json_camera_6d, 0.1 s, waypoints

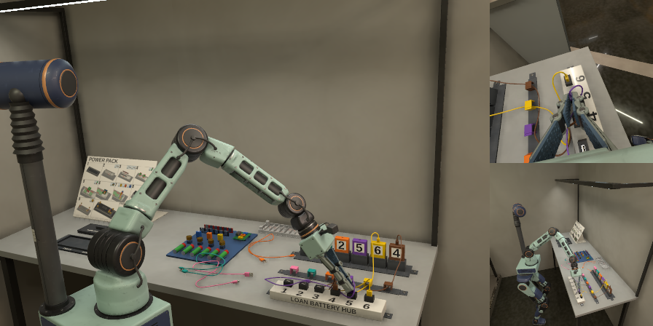R 300 355 1417, 58 81 -5, -45 27 -85, 6. Base. Camera 1644, -6 -96 -26
{"arm": {"position": [0.300, 0.355, 1.417], "rotation": [0.679, -0.512, -0.527, -0.454, 0.272, -0.848], "gripper": 0.006}, "base": [0.000, 0.000, 0.000]}

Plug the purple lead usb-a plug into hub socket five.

{"arm": {"position": [0.301, 0.368, 1.421], "rotation": [0.694, -0.492, -0.526, -0.456, 0.264, -0.850], "gripper": 0.000}, "base": [0.000, 0.000, 0.000]}
